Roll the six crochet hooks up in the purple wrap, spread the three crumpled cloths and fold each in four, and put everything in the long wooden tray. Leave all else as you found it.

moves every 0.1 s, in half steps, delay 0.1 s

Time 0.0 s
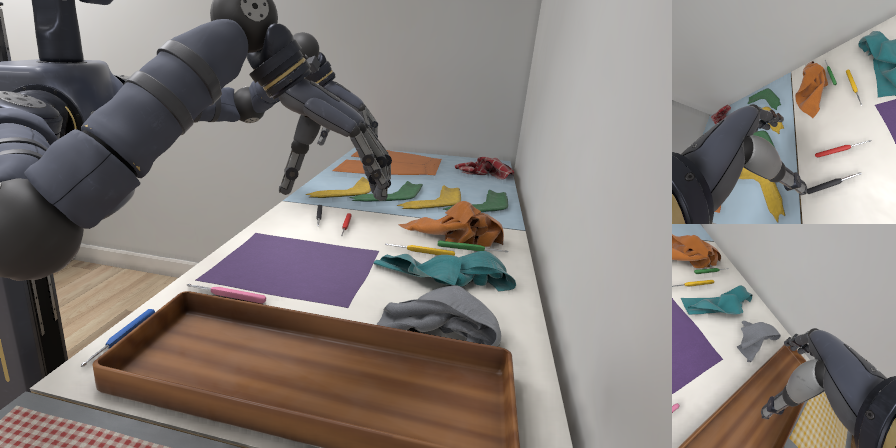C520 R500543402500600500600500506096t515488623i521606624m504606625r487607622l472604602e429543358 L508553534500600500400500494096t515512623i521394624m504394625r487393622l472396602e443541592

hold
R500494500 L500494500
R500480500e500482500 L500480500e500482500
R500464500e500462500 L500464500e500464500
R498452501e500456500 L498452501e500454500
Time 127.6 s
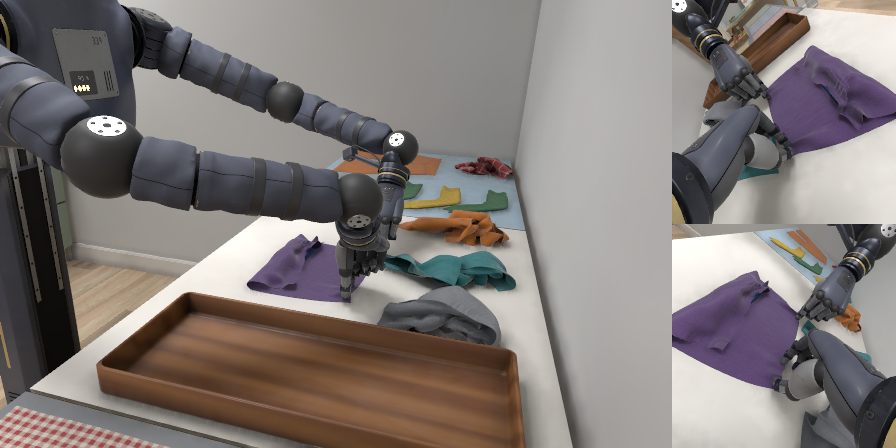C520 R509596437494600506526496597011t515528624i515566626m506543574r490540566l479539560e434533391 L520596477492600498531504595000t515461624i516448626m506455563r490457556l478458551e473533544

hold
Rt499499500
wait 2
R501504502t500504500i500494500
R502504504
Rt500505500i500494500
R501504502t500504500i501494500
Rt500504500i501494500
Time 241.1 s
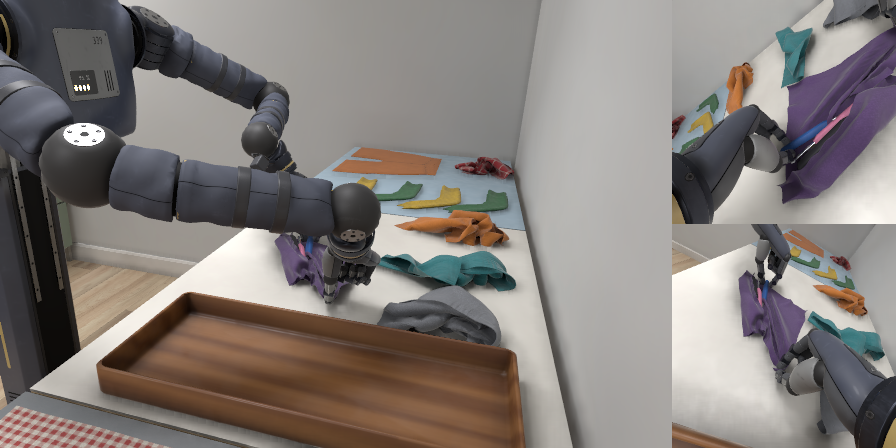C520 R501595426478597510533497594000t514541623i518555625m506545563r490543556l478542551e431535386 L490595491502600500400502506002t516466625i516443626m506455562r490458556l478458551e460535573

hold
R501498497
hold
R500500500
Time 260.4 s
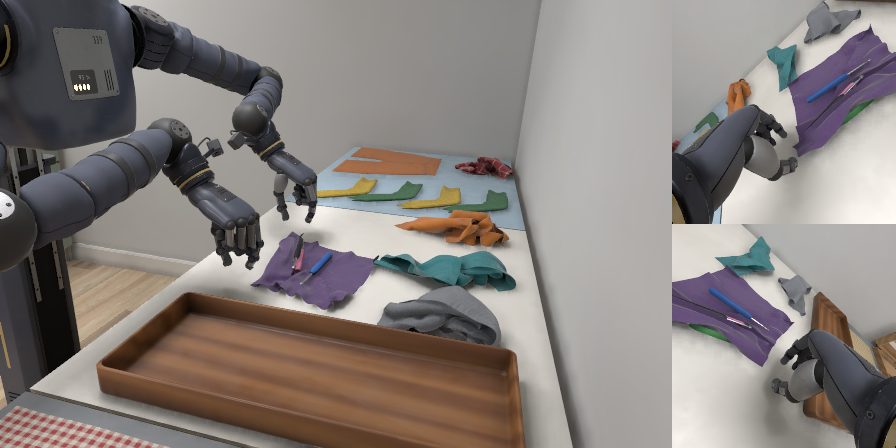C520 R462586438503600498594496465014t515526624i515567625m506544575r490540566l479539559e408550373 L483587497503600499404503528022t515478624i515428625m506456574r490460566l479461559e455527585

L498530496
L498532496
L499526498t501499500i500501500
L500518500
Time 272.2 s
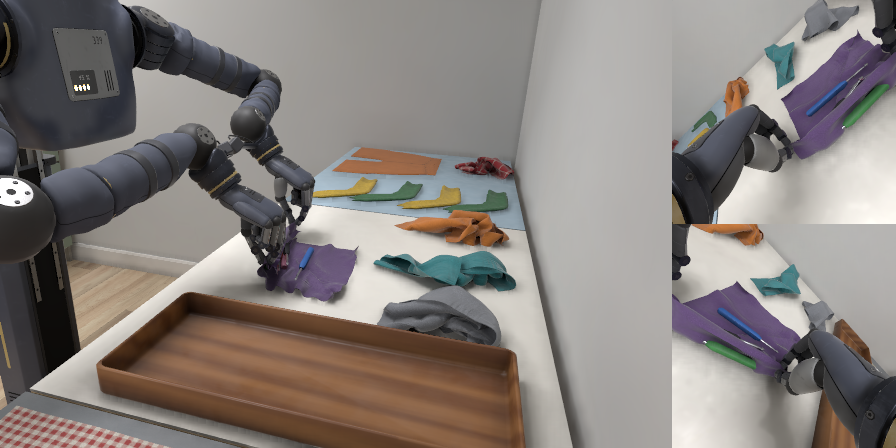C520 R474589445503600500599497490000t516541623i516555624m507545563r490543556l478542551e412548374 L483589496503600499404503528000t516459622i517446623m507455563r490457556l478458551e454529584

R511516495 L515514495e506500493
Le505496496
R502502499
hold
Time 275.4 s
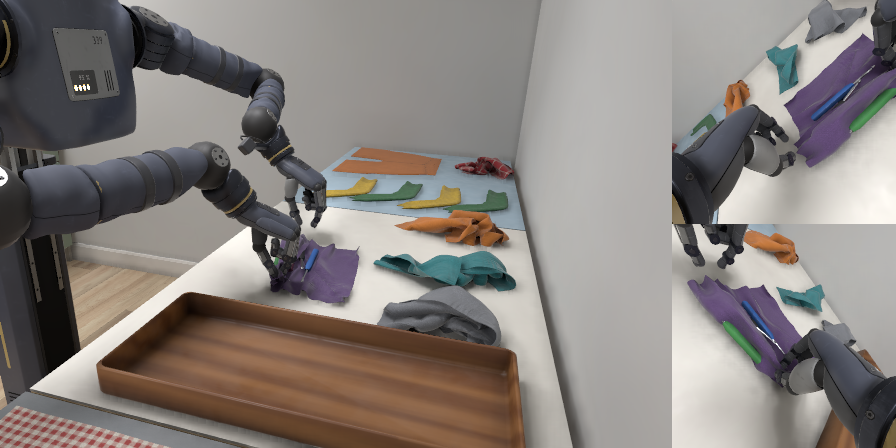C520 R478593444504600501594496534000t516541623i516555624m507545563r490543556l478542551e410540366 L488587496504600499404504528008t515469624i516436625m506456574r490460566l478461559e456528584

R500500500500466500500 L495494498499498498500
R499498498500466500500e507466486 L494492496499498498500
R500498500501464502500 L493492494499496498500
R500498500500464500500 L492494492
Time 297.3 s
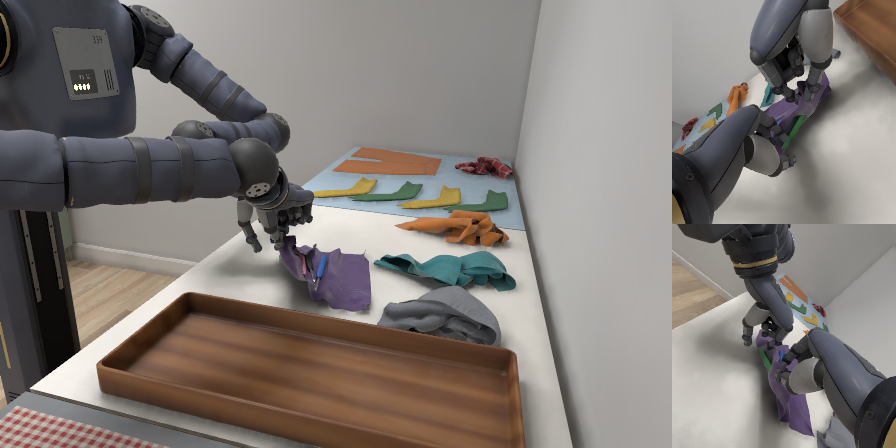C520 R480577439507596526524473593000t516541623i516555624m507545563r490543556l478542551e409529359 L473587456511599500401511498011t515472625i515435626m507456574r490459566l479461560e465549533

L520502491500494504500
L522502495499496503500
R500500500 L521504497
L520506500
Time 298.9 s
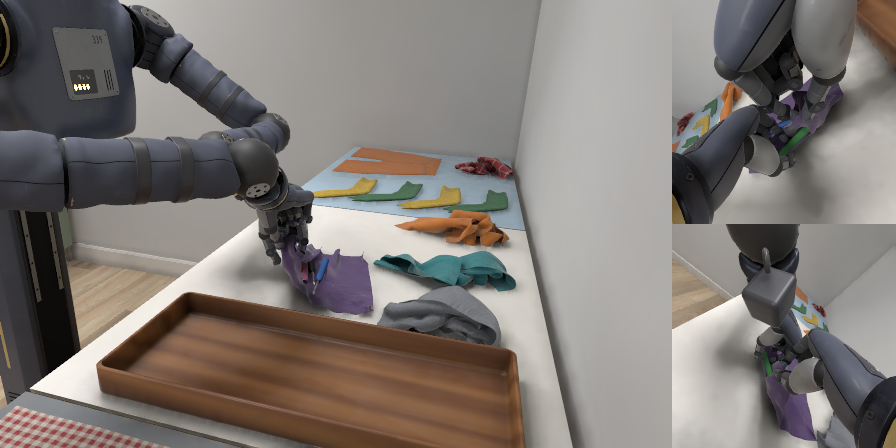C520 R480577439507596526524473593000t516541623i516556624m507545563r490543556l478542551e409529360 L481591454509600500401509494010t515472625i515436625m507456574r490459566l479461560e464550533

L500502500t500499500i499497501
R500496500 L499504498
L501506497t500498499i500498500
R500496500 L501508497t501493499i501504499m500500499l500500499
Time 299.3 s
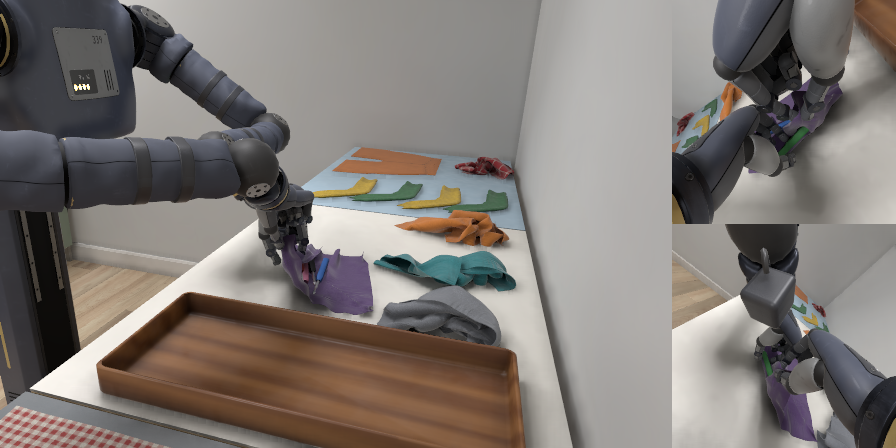C520 R480577439507596526524473593000t516541623i516556624m507545563r490543556l478542551e409529359 L481592454509600500401509494010t515471624i515435625m507456574r490459566l479461560e464550532

R500496500 Lt500499500i500501500m499500500l500501500
hold
L500502500m500500501
Li499498501
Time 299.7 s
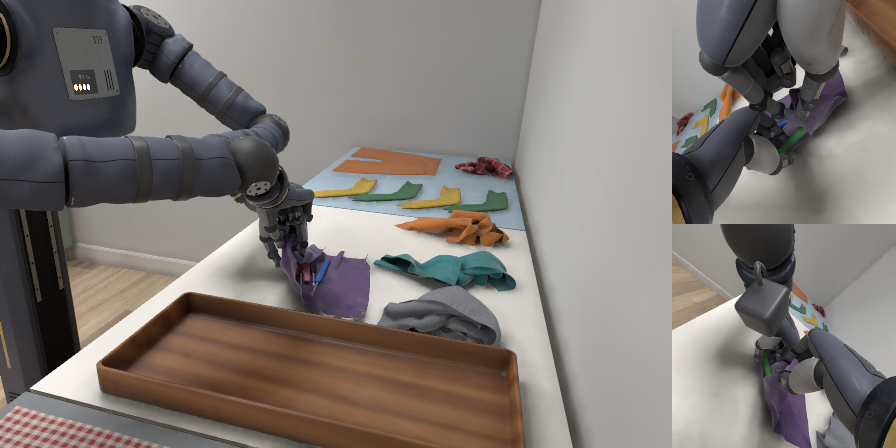C520 R480576439507596526524473593000t516541623i516556624m507545563r490543556l478542551e409529359 L481592454509600500401509494007t515469624i516438625m506457574r490459566l479461560e464550532

Ll500499500
Lt500499500
Lt500496499i500501500
Lt501491498i501507498m500500498r500500499l500500499
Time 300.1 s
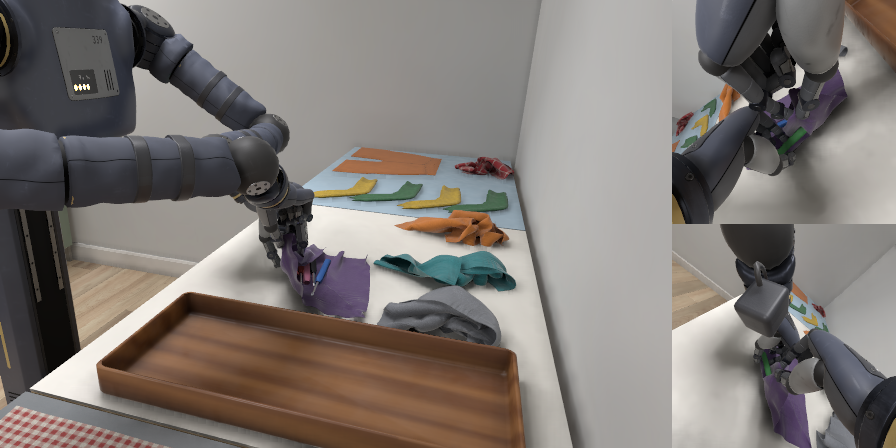C520 R480576439507596526524473593000t516541623i516556624m507545563r490543556l478542551e409529359 L481592454509600500401509494006t515468624i515439625m506456574r490459566l478461560e464550532

Lt500495500i500504500m499500500r500501500l501500500
Lt500501500i500498500
Lt500492498i501508498m500500499r500500499l500500499
Lt502481493i503518493m500500497r500500497l500500497
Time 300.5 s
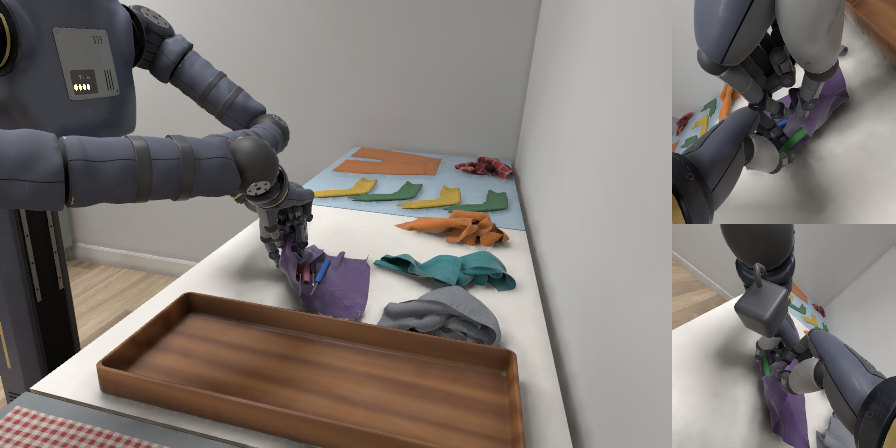C520 R480576439507596526524473593000t516541623i516556624m507545563r490543556l478542551e409529359 L481592454509600500401509494002t515466624i516441625m506456574r490460566l479461559e464550532

Lt503475490i504523490
Lm500500497r500500497l501499497
Lm500500497r500500497
Lm500500497l501499498
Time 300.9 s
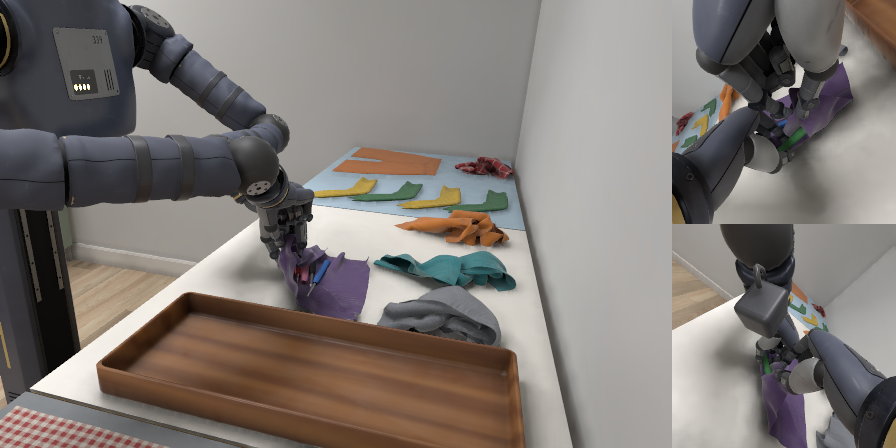C520 R480576439507596526524473593000t516541623i516556624m507545563r490543556l478542551e409529359 L481593454509600500401509494000t515462623i518443624m506456570r490460562l479460556e464550532

Lm500500497r500500497l500500498
Lm500500497l500500498
hold
Li502521490m500500497r500499498l500499498
hold
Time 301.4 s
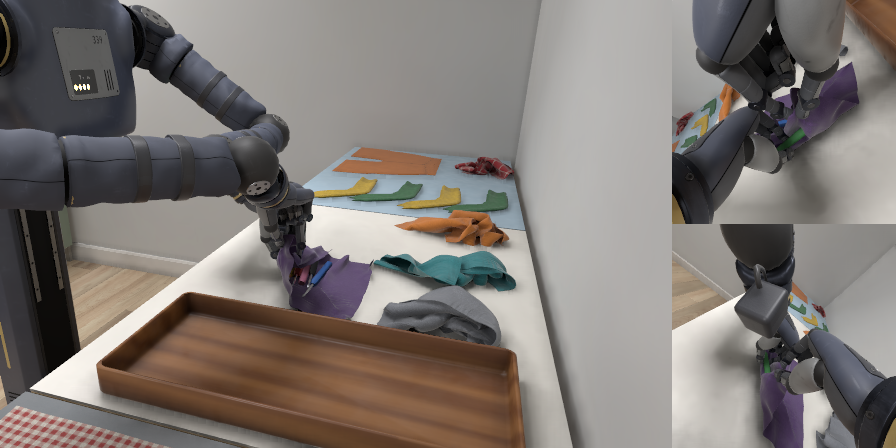C520 R480576439507596526524473593000t516541623i516556624m507545563r490543556l478542551e409529359 L481593454509600500401509494000t515462623i518443624m506456566r490460559l479460553e464550532

R501500497 L501500502
R502502495 L500498504m500499498r499499499l500499499
R502504495 L500498509
R501506493 L499500512
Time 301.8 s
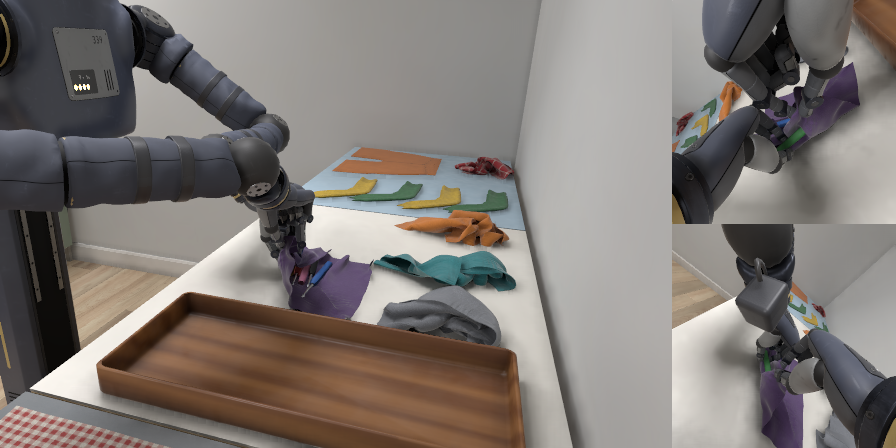C520 R481577438507596526524473593000t516541623i516556624m507545563r490543556l478542551e409529359 L481592455509600500401509494000t515462623i516444624m506455563r490459557l478458551e464550533

R501506493 L499500512r500499499
R503506492 L498498510
R504506494 L498498510e503494507
R502504495 L498500510e504492509
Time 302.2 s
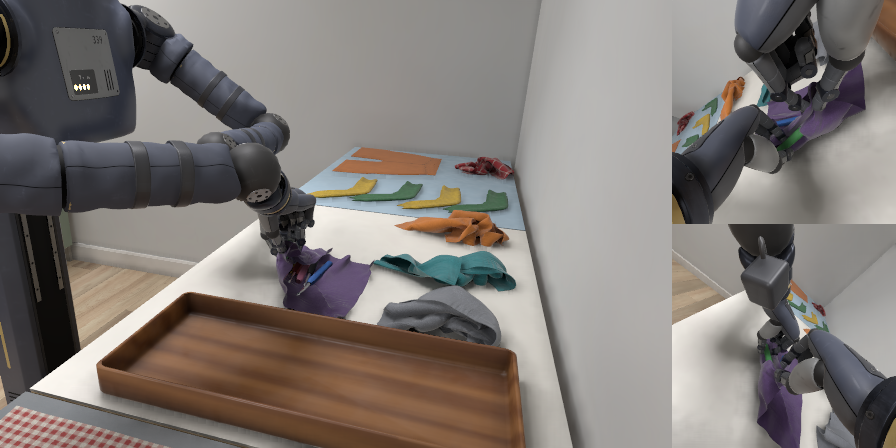C520 R481579437507596527524472593000t516541623i516556624m507545563r490543556l478542551e409530360 L481592457509600500401509494000t515462623i516444624m506455563r490458556l478458551e464550535

R501504493 L500500511
R503504492 L500498511
R502504495 L499500507
hold
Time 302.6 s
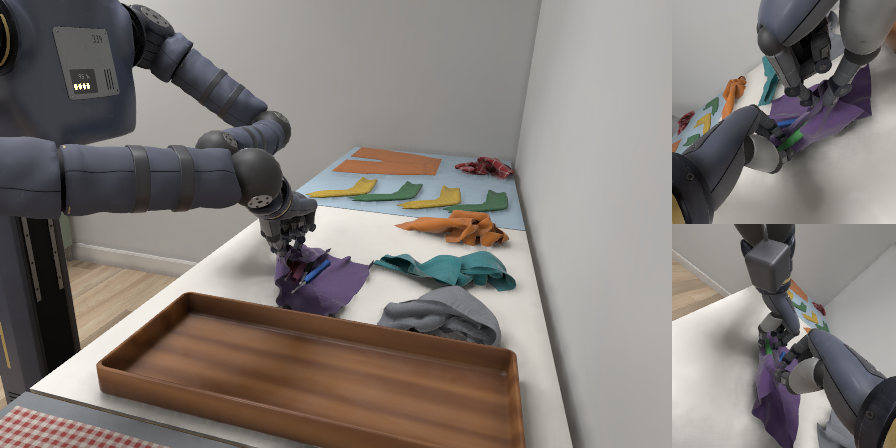C520 R482580436507596527524472593000t516542623i516556625m507545563r490543556l478542551e408530360 L481592458509600500401509494000t515462623i516444624m506455563r490458556l478458551e464549537

hold
R501498497
hold
hold
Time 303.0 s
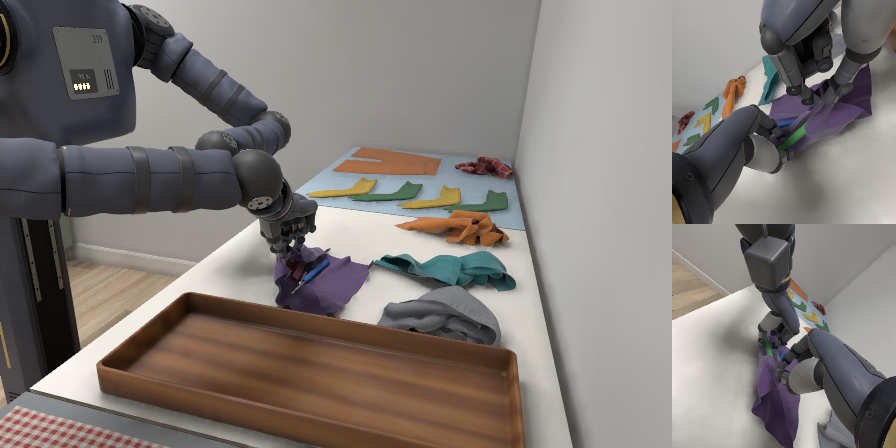C520 R482580436507596527524472593000t516542623i516556624m507545563r490543556l478542551e408530360 L480592459509600500401509494000t515462623i516444624m506455563r490458556l478458551e464549537

R499498498
hold
hold
hold
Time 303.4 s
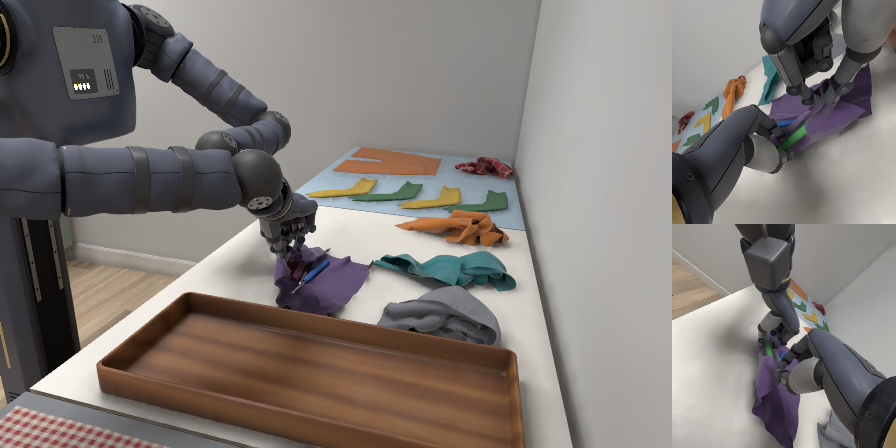C520 R482580436507596527524472593000t516542623i516556625m507545563r490543556l478542551e408530360 L480592459509600500401509494000t515462623i516444624m506455563r490458556l478458551e464549537

L501500502
hold
hold
hold
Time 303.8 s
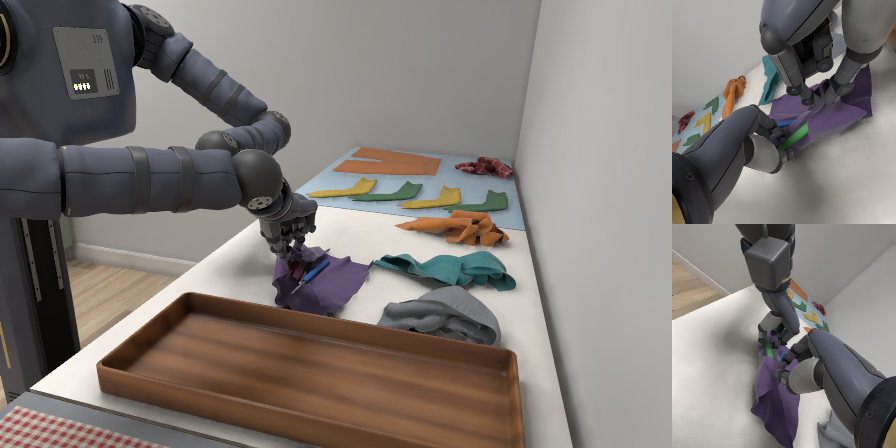C520 R482580436507596527524472593000t516542623i516556625m507545563r490543556l478542551e408530360 L481592459509600500401509494000t515462623i516444624m506455563r490458556l478458551e464549537

hold
hold
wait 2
Lt502484494i503515494r500499499
Lt501488496i502512496
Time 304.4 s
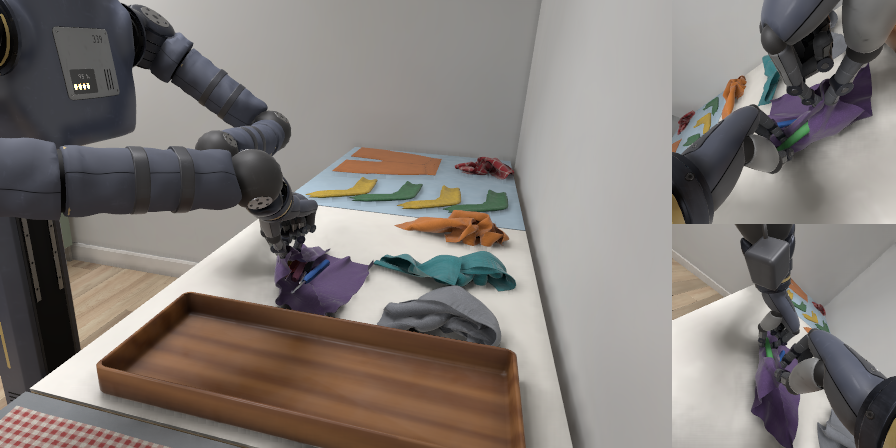C520 R482580436507596527524472593000t516542623i516556624m507545563r490543556l478542551e408530360 L481592459509600500401509494000t515462623i517444624m506455563r490458556l478458551e464549537

L501498502t501491497i501509497
Lt501493498i500507498
Lt501494498i501506498
L499498503t501495499i501505499
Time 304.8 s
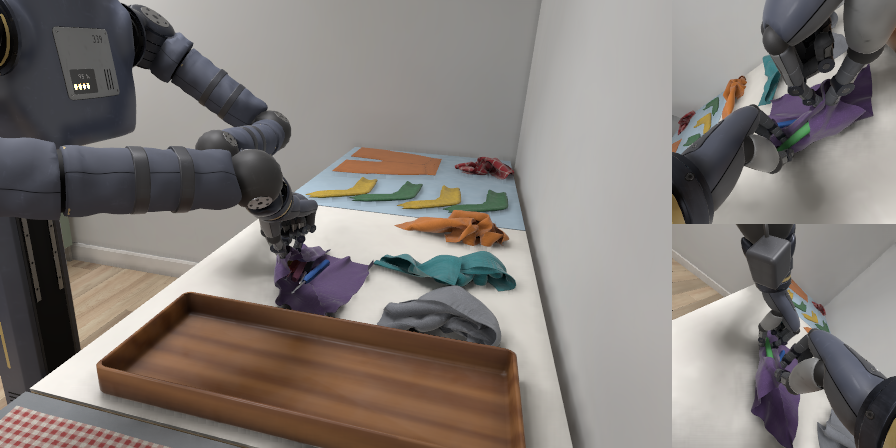C520 R482580436507596527524472593000t516542623i516556624m507545563r490543556l478542551e408530360 L481591459509600500401509494000t515464624i516443625m506455563r490457556l478458551e464549537

Li500504499m500500501r500500501
Lt500496499i500503499m500500502r500500502l501501501
Lr500501502l501501502
Lm500500502r500501502
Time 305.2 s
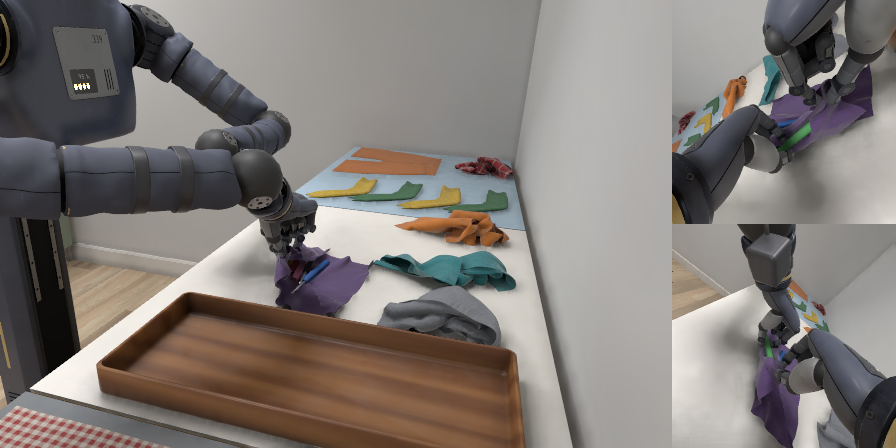C520 R482580436507596527524472593000t516542623i516556624m507545563r490543556l478542551e408530360 L480591459509600500401509494000t516464624i516443625m506455564r490457557l478459552e464549537

Lt500496499m500500502
Lr500500501l500501501
Lm500501502r500500501
hold
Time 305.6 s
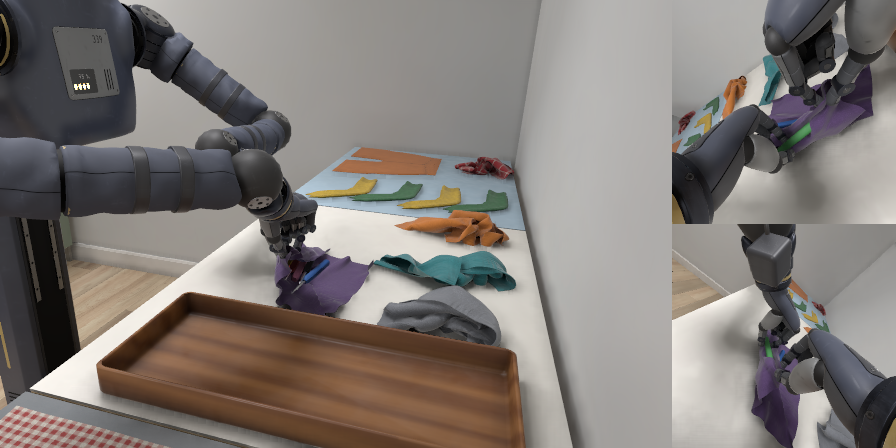C520 R482580436507596527524472593000t516542623i516556624m507545563r490543556l478542551e408530360 L480591459509600500401509494000t516465624i516443625m506457567r490458559l478460554e464549537

Lr500500501l500500501
Lm500500501
hold
Li500502500
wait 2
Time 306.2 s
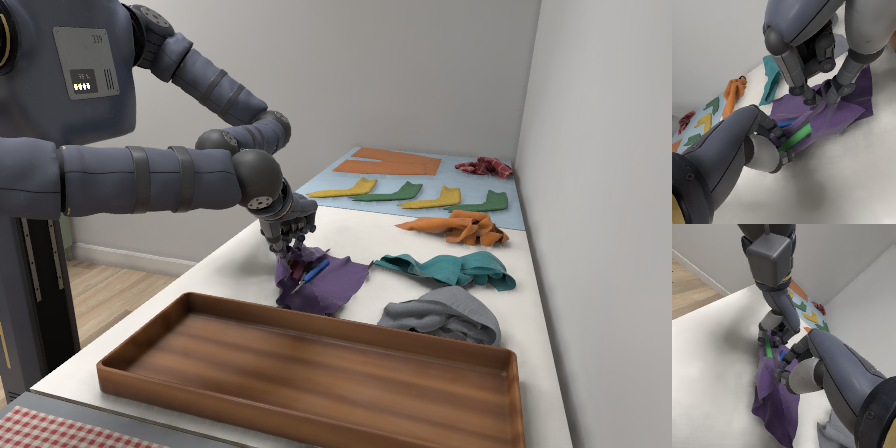C520 R482580436507596527524472593000t516542623i516556624m507545563r490543556l478542551e408530360 L480591459509600500401509494000t516464624i516442625m506456568r490458560l478460554e464549537

hold
hold
hold
hold
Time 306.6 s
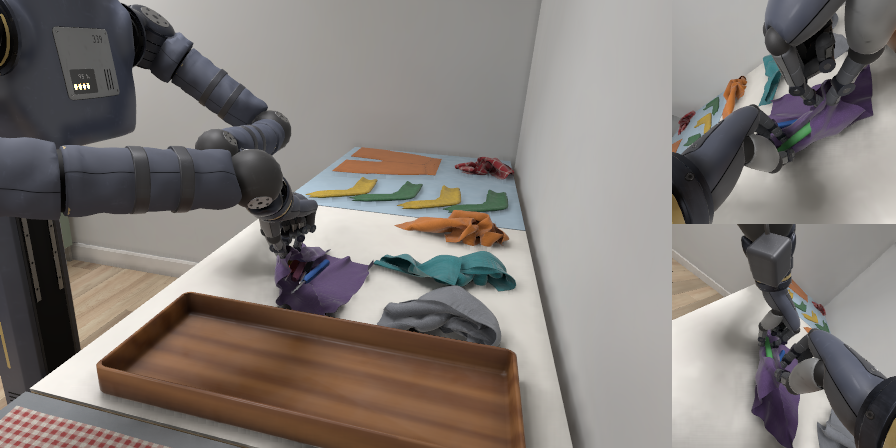C520 R482580436507596527524472593000t516542623i516556624m507545563r490543556l478542551e408530360 L480591459509600500401509494000t516464624i516442625m506456568r490458560l478460554e464549537

hold
hold
hold
hold
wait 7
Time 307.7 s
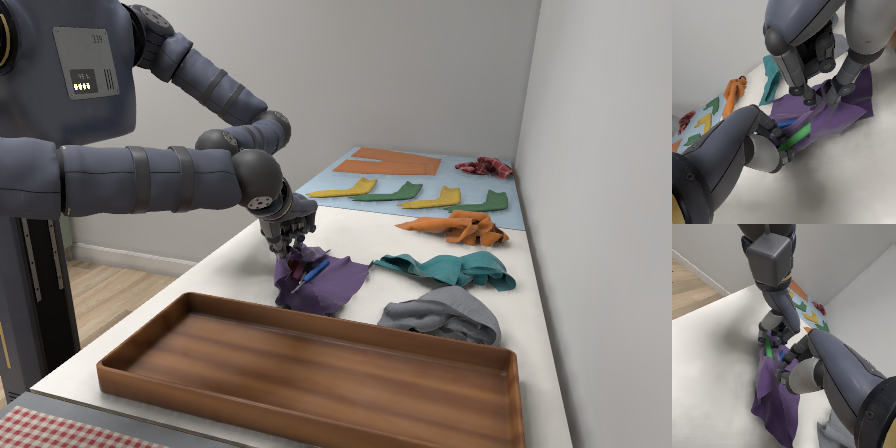C520 R482580436507596527524472593000t516542623i516556624m507545563r490543556l478542551e408530360 L480591459509600500401509494000t516464624i516442625m506456568r490458560l478460554e464549537

hold
hold
hold
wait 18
L501500506t500495499i501505499
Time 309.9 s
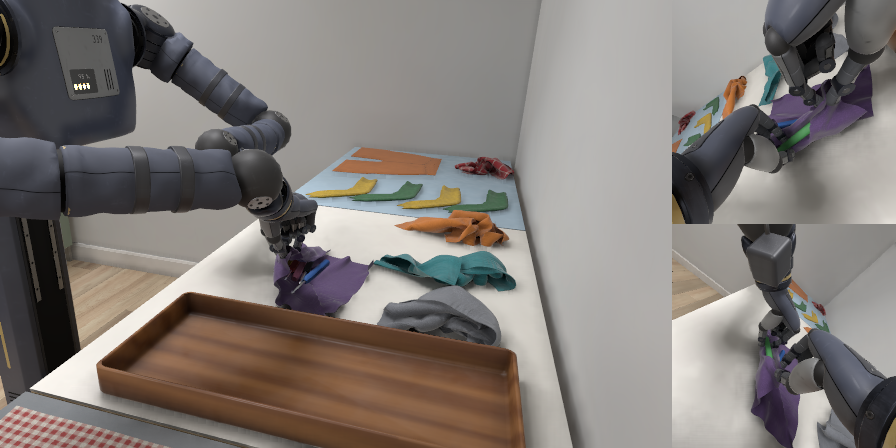C520 R482580436507596527524472593000t516542623i516556624m507545563r490543556l478542551e408530360 L480591459509600500401509494000t516464624i516442625m506456568r490458560l478460554e464549537

L500500509
L500500509m500500499l501500499
L498502510t499494498i500505498r500500499
L498502510
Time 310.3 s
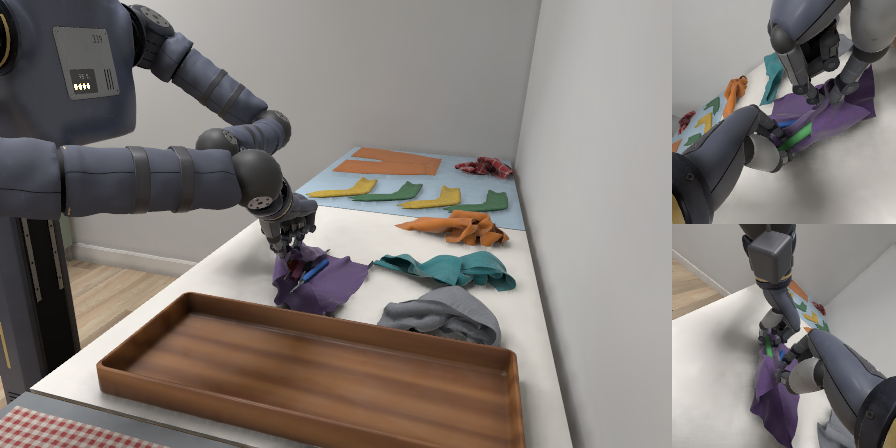C520 R482580436507596527524472593000t516542623i516556625m507545563r490543556l478542551e408530360 L480591460509600500401509494000t516464624i517443625m506456567r490458559l479460554e464549538

L498502510
Ri503485494 L500500509
hold
L500502504
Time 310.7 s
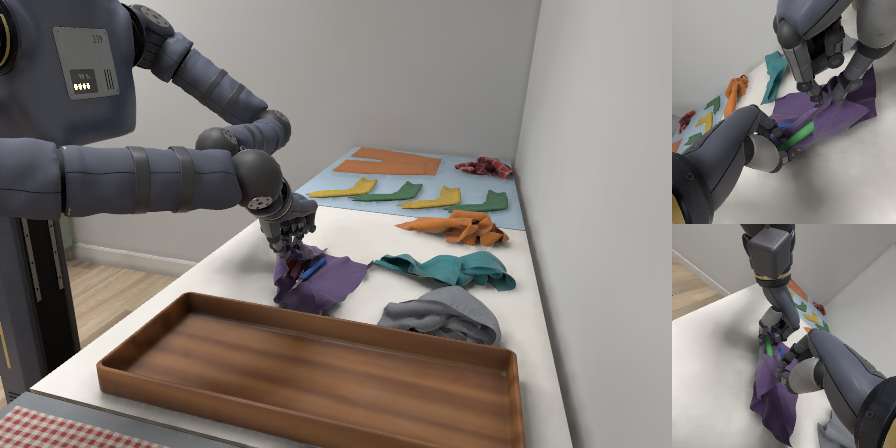C520 R482580436507596527524472593000t517542623i517556625m507545563r490543556l478542551e408530360 L480591461509600500401509494000t516464624i516444625m506456567r490458559l479460553e464549540

hold
hold
hold
hold
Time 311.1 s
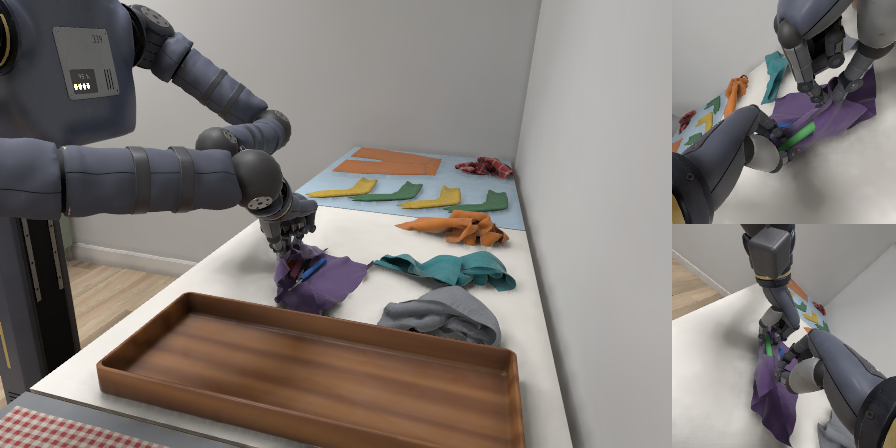C520 R482580436507596527524472593000t517542623i517556625m507545563r490543556l478542551e408530360 L480591461509600500401509494000t516464624i516444625m506456567r490458559l479460553e464549540

hold
hold
hold
hold
hold
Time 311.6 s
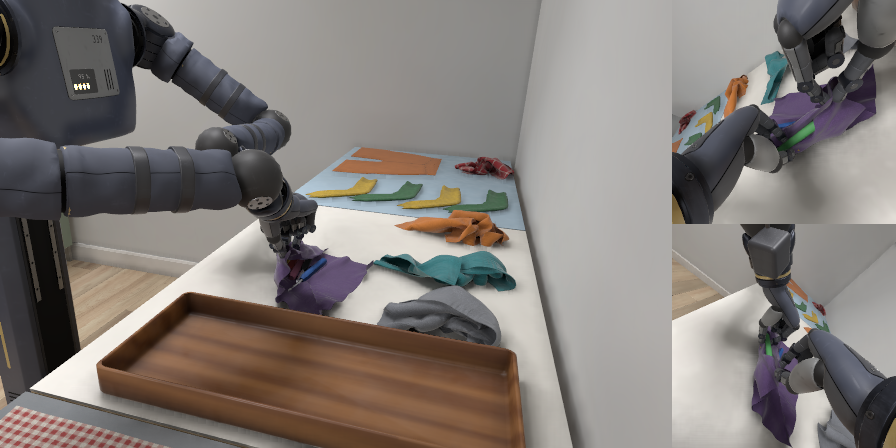C520 R482580436507596527524472593000t517542623i517556625m507545563r490543556l478542551e408530360 L480591461509600500401509494000t516464624i516444625m506456567r490458559l479460553e464549540

hold
hold
hold
hold
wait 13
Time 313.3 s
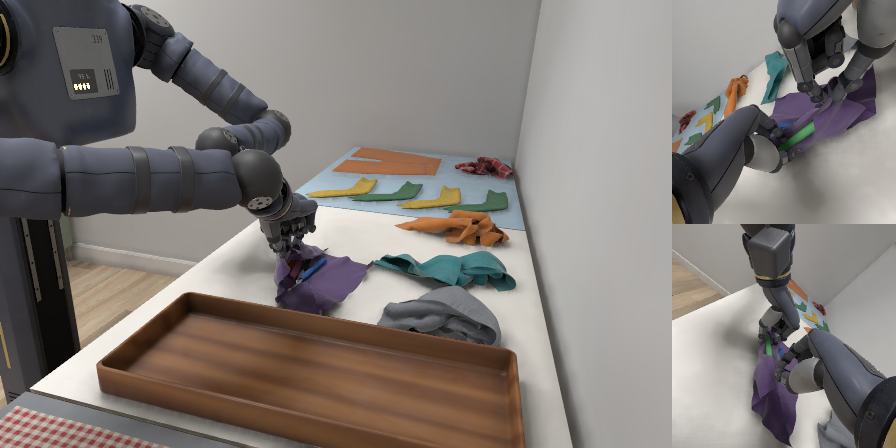C520 R482580436507596527524472593000t517542623i517556625m507545563r490543556l478542551e408530360 L480591461509600500401509494000t516464624i516444625m506456567r490458559l479460553e464549540

hold
hold
hold
hold
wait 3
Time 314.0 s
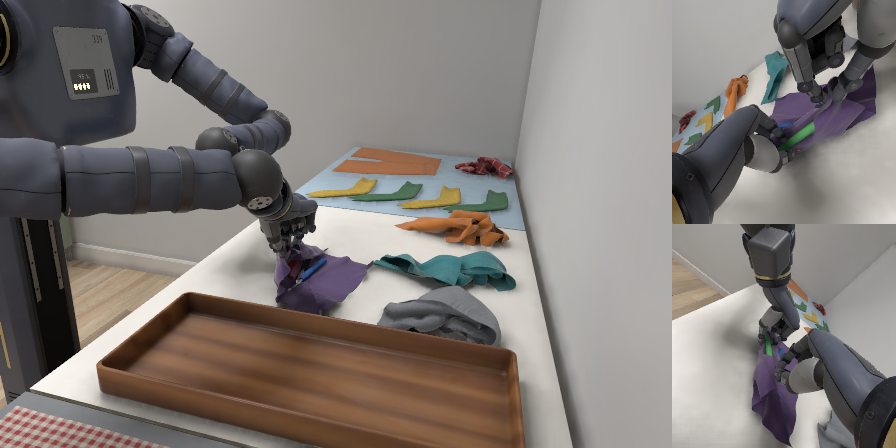C520 R482580436507596527524472593000t517542623i517556625m507545563r490543556l478542551e408530360 L480591461509600500401509494000t516464624i516444625m506456567r490458559l479460553e464549540

hold
hold
hold
hold
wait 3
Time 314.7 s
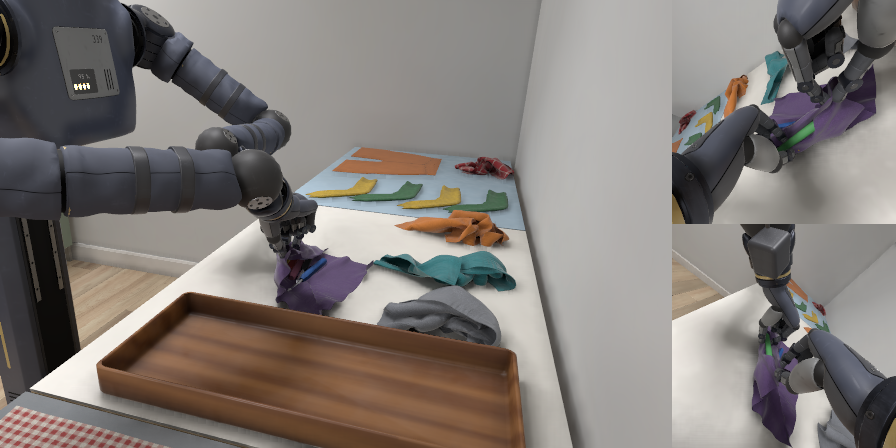C520 R482580436507596527524472593000t517542623i517556625m507545563r490543556l478542551e408530360 L480591461509600500401509494000t516464624i516444625m506456567r490458559l479460553e464549540

hold
hold
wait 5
L501502506
L500502509
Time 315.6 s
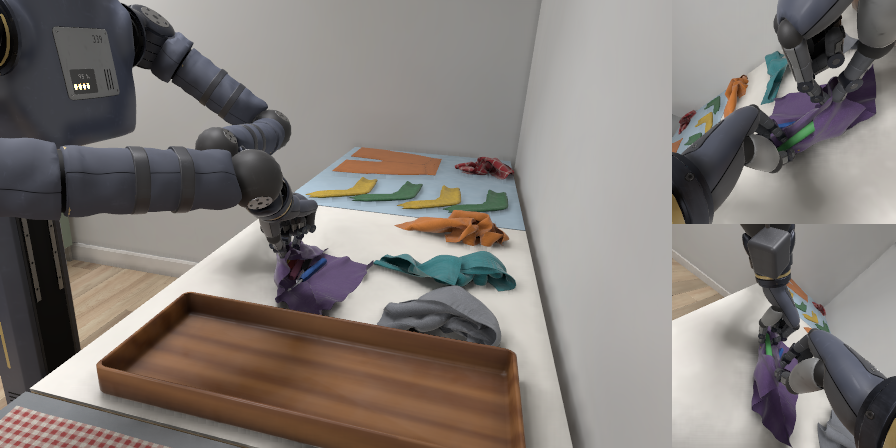C520 R482580436507596527524472593000t517542623i517556625m507545563r490543556l478542551e408530360 L480591461509600500401509494000t516464624i516444625m506456567r490458559l479460553e464549540

L499502512
L499502512
L499504512
L499504512
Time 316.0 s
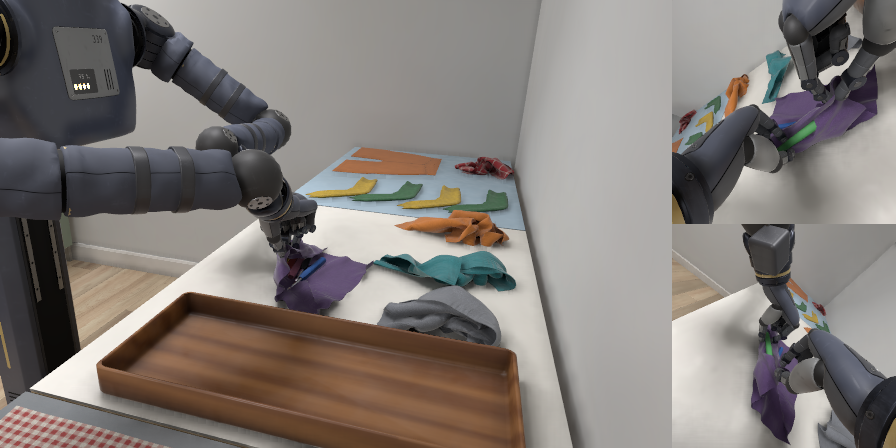C520 R482580436507596527524472593000t517543623i517557625m507545563r490543556l478542551e408530360 L480591463509600500401509494000t516464624i516444625m506456567r490458559l479460553e464549541

L499504513
L499504513
hold
hold
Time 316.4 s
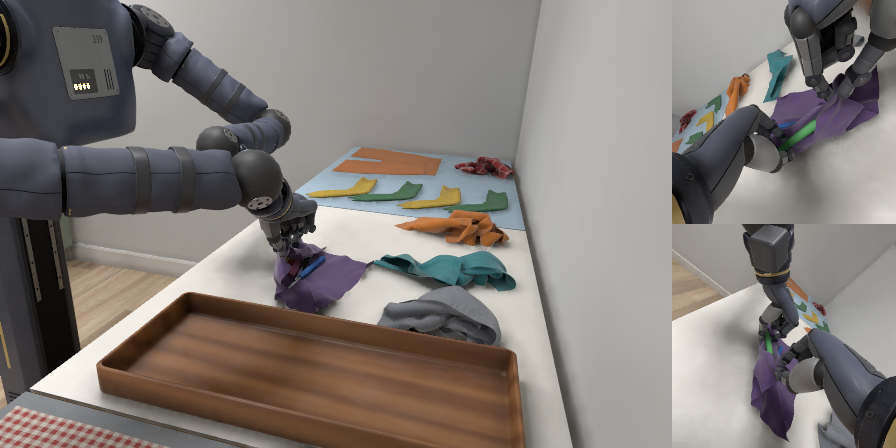C520 R482580436507596527524472593000t517544622i517558625m507545563r490543556l478542551e408530360 L480591464509600500401509494000t516464624i517444625m506456567r490458559l479460553e464549542

hold
hold
hold
hold
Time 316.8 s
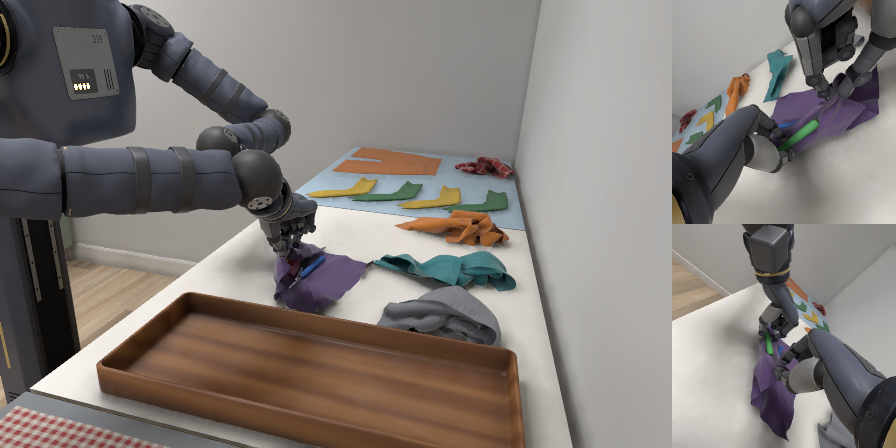C520 R482580436507596527524472593000t517544622i517558625m507545563r490543556l478542551e408530360 L480591464509600500401509494000t516464624i516444625m506456567r490458559l479460553e464549542

hold
hold
hold
L500502504
R503500497
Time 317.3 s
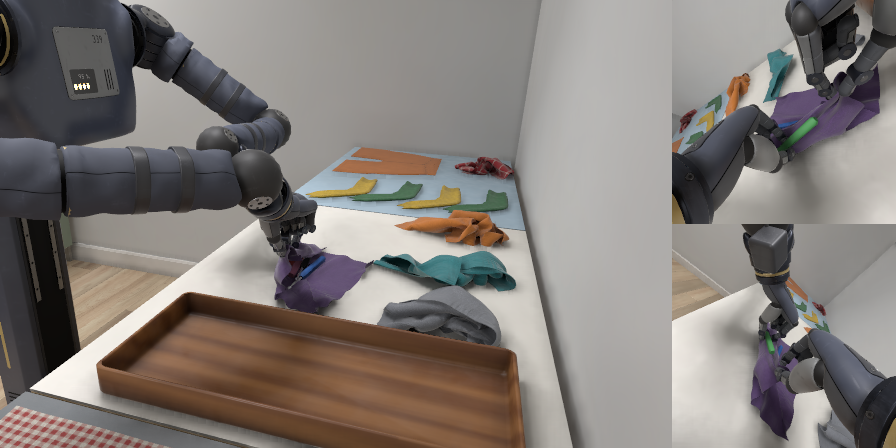C520 R482580436507596527524472593000t517544622i517558625m507545563r490543556l478542551e408530360 L480591464509600500401509494000t516464624i516444625m506456567r490458559l479460553e464549543

R511506495
R515510495
R517512495
R515512495
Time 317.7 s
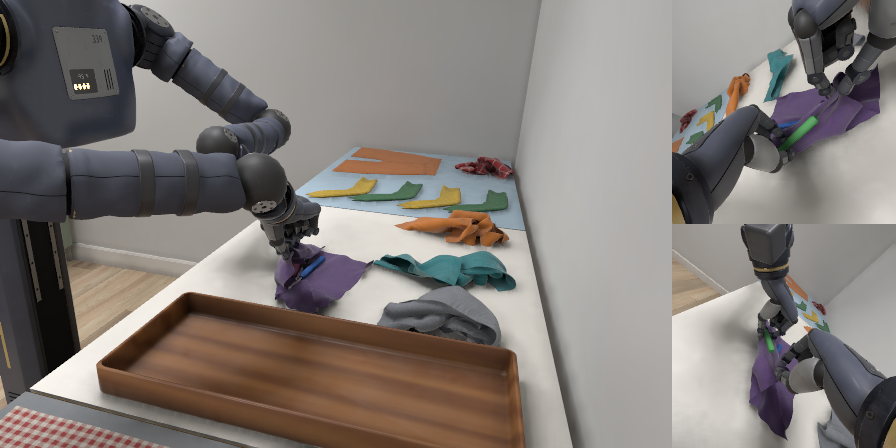C520 R484582436507596527524472593000t517544622i517558625m507545563r490543556l478542551e410532362 L480591464509600500401509494000t517463624i516444625m506456567r490458559l479460553e464549543

R514512498
R511512504
R507510506 L497498499500504500500
R505510507 L497496497500506500500
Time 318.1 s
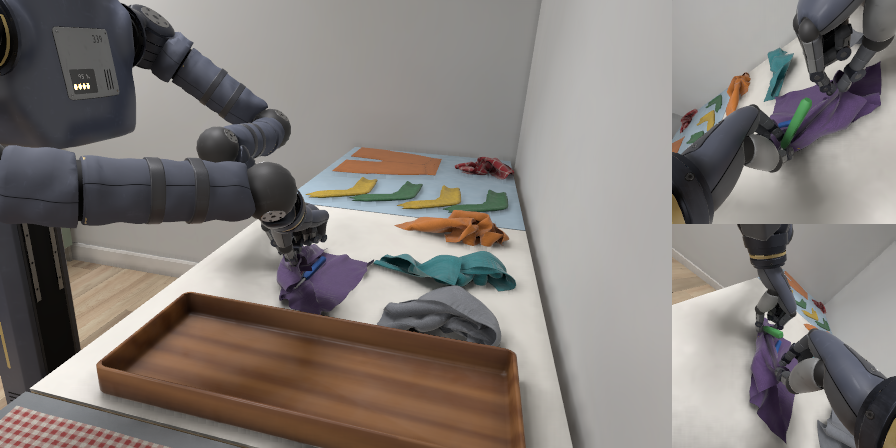C520 R487584436507596527524473593000t517544622i517557625m507545563r490543556l478542551e412533364 L480591465509600500401509495000t516461623i516445624m506456567r490458559l479460553e464549543

R506510508e509498505 L498496496500506500500
R507508510 L498496496500508500500
R505506511 L498496496500508500500
R505508511 L497496499500506500500
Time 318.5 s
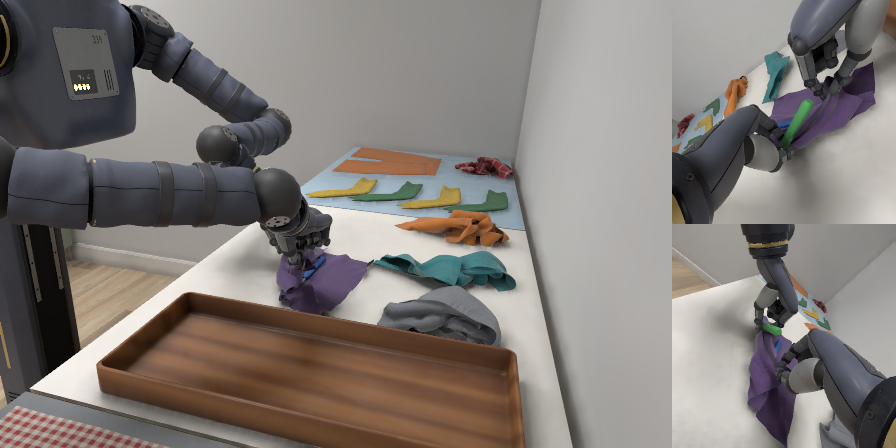C520 R488586438507596526524473593000t517543622i517557625m507545563r490543556l478542551e414533365 L479590464509600500400509500000t515461623i516445624m506456567r490458559l479460553e464548544

R504508514 L497496497500506500500t500498500
R504504514 L498496496500506500500
hold
R501500502
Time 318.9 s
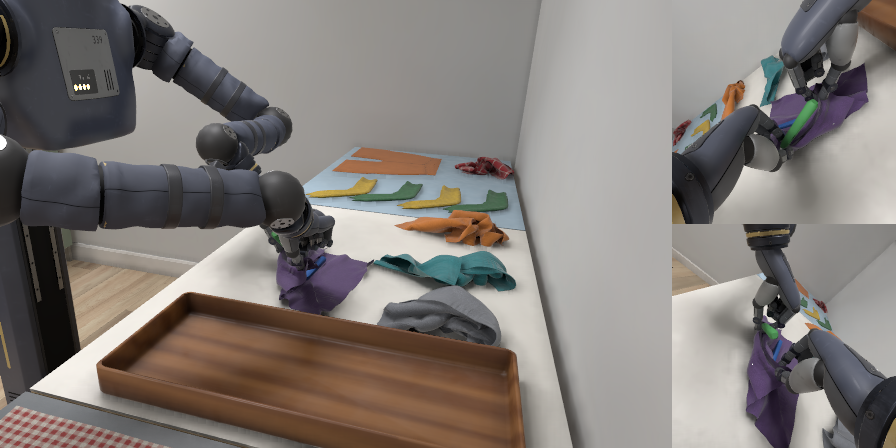C520 R489587440507596527524473593000t517543622i517557625m507545563r490543556l478542551e415534367 L479590463509600500400509504000t515460623i516446624m506456567r490458559l479460553e465547544

hold
hold
hold
L500500500500502500500
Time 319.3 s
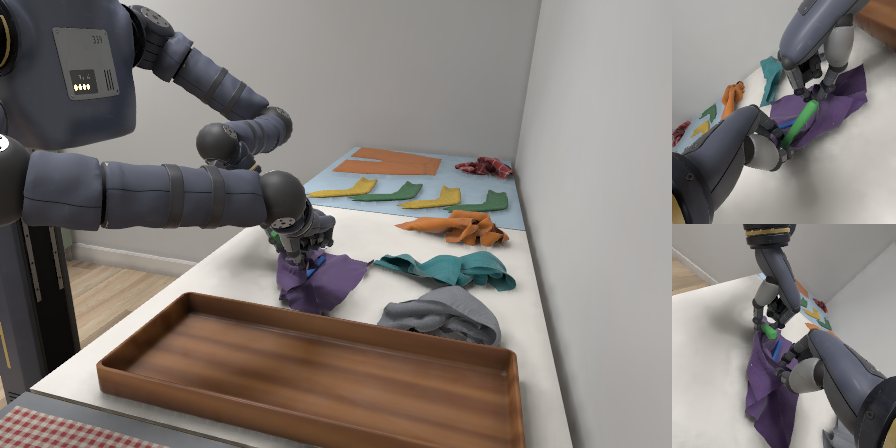C520 R489587440507596526524473593000t517543622i517557625m507545563r490543556l478542551e415534367 L479590463509600500400509504000t515460623i516445624m506456567r490458559l479460553e465547544

R498502501 L497502499502510499500t501494498i501506498
R496502502 L496502500504520498500t501488496i502512496m500499499r499499499l500499499
R495502502 L494504501504524498500t501487495i502513495m500499498r499499498e508482518
R495502502 L495506502504524500500t501486495m500499497l500499498
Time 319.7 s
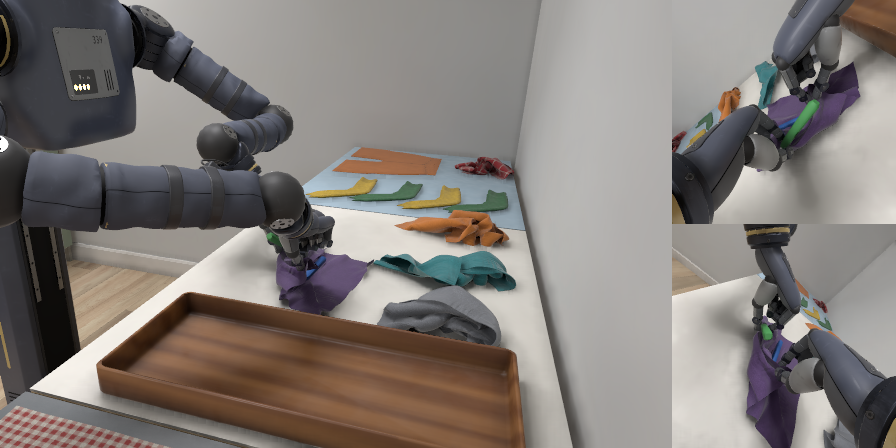C520 R488588441507596527524473593000t517543622i517557625m507545563r490543556l478542551e415534367 L478590463510600501402509516000t515460623i516446624m506456566r490458558l479459553e465545547

R497504503 L496506500504524500500t501488496i502511496r500499498
R497504503 L496504500504524500500m500500498
R495504502 L494504501504524500500
R495502502 L494504501504524498500t500493498i501507498r500500499
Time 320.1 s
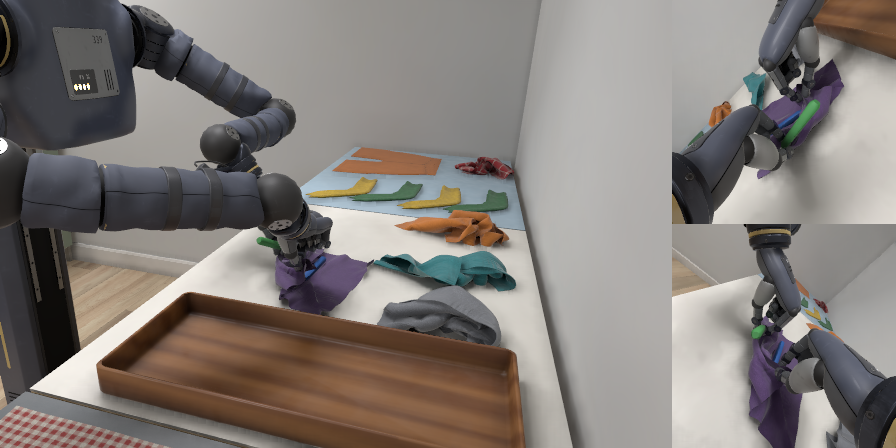C520 R487589441507596527524473593000t517543622i517557625m507545563r490543556l478542551e414535366 L477592463510599503406508534000t515460624i517446625m506455563r490457556l478459551e466543550

R496502502 L496504500504524498500t500494498i501505498
R496502502 L496504500504524500500
R495504502 L496506502504524500500
R495502504 L496504500504522498500r500500501
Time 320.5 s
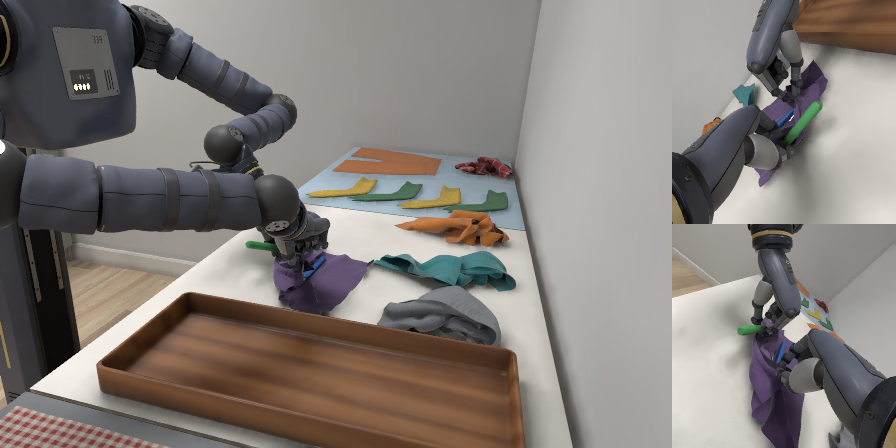C520 R486589442507596526524473593000t517543622i517557625m507545563r490543556l478542551e414535366 L476593463511599504416507553000t515460624i517446625m506455563r490457556l478459551e467540554

L496502500502514499500t500498499i500503499m500500502r500501502l500500501
Lt500503500i499497500m500501507r500502506l501502505
R500500500 Lt500507501i499493501m500500507r500502508l501502507
Lt500508501i499492501m500501505
